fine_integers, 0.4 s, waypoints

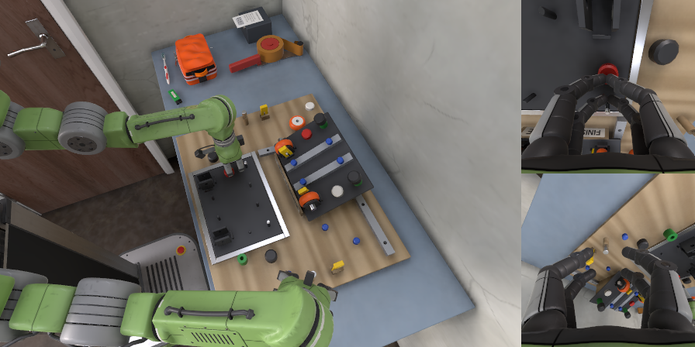R 535 -325 177, 21 23 -95, -74 67 0, 40, tips 18 -28 146, 18 28 146, -18 28 146, -18 -28 147. L 496 101 54, 1 0 -100, 2 100 0, 0, tips 19 3 145, 18 -9 145, -18 -7 148, -18 7 148. Base. Camera 464 -399 856, 11 48 -87, 93 -35 -8
53452,-32542,17730,-11596,26015,1804,3974,1839,-2805,14638,1842,2769,14621,-1842,2772,14621,-1842,-2784,14656,49639,10072,5441,390,31298,-14,0,1858,269,14525,1842,-946,14540,-1842,-669,14767,-1842,680,14768,0,0,0

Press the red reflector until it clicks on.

53452,-32542,17730,-11607,26033,1797,3998,1839,-2844,14705,1842,2865,14710,-1842,2865,14710,-1842,-2866,14710,49194,10028,3241,365,31417,-66,0,1842,434,14653,1842,-716,14632,-1842,-449,14674,-1842,557,14680,-56,75,0
